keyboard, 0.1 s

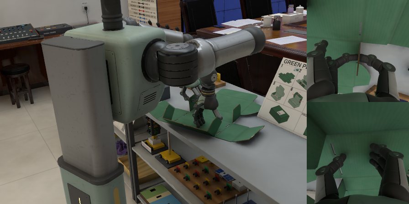R 199 717 1425, -1 100 1, -77 -1 64, 59, tips 0 -39 145, 23 38 147, 0 38 147, -23 38 147. L 147 687 1628, 6 100 -4, -76 7 65, 0, tips 0 11 129, 23 -79 145, 0 -4 130, -23 -79 145. Base. Camera 738, -3 38 92, 100 7 0

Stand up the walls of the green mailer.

L> a2 r1 s2 k1 l1
